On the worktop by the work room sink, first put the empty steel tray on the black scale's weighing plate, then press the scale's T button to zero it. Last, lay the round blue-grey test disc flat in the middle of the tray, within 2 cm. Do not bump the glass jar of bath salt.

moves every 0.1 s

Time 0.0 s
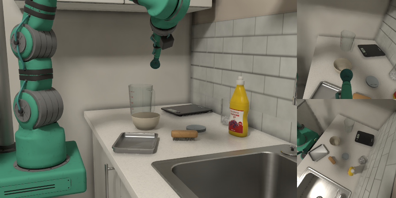C510 R508514496492553584591469528040e432448475

hold
R499504501498502500500
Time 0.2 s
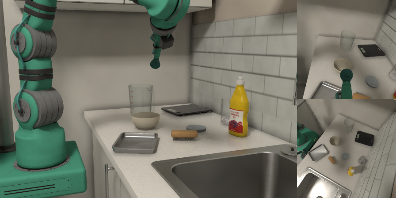C510 R508514496492554584591470528040e432448475

R497511502495505499500
R494519503491507499500
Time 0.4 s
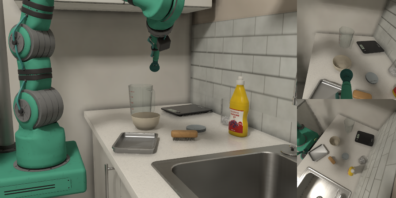C510 R507517496497558582592470525040e429448477

R492525503488510499500
R492529504486512499500
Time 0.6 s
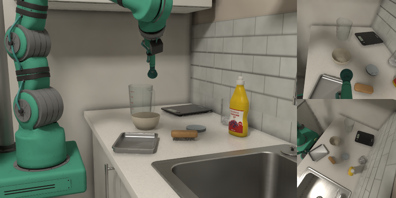C510 R506523497503565576594471520040e423447480

R492531504486512500500
R492531504486512500500
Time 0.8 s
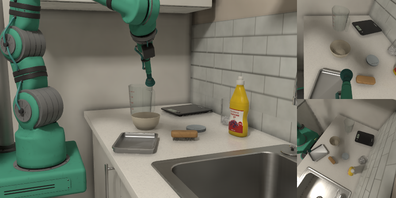C510 R504531498510572568595473514040e415448484

R492531504485513501500
R491531504485513502500
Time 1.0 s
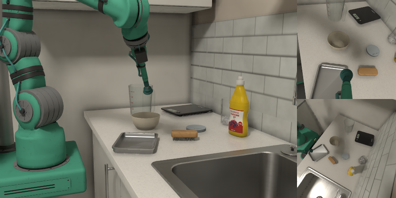C510 R503536499514578561596475509040e407448488

R491531503485512502500
R492531503485512503500
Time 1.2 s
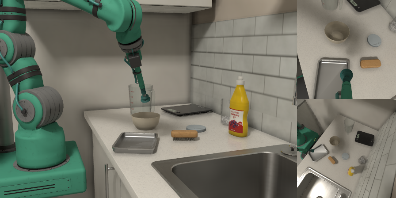C510 R500545500519586548597477502040e399450489

R492531504486513503500
R492530504487512503500
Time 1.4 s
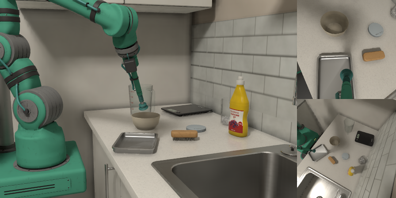C510 R498552501521591537598480494040e394451488

R492528503488511504500
R493527503488511505500
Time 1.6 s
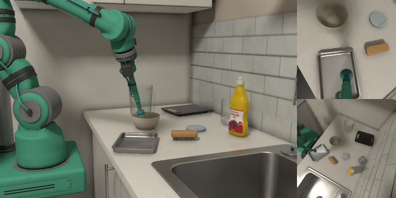C510 R496558502520594527598482488040e391452485

R494527503489512505500
R494525503490511504500
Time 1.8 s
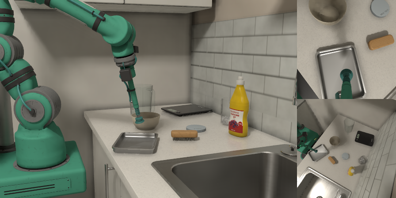C510 R495564502519597517597484481040e392452481

R495519502492508504500
R497512502495505503500
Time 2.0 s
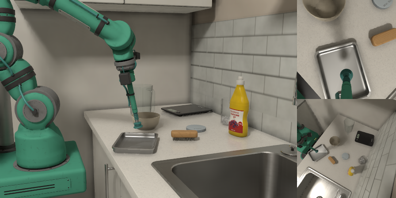C510 R494568503517598510596486478040e395451479

R499506501498503501500
hold
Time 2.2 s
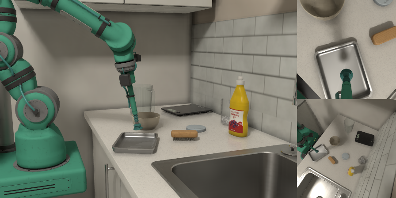C510 R494569503517598509596486476040e397451479

hold
hold
hold
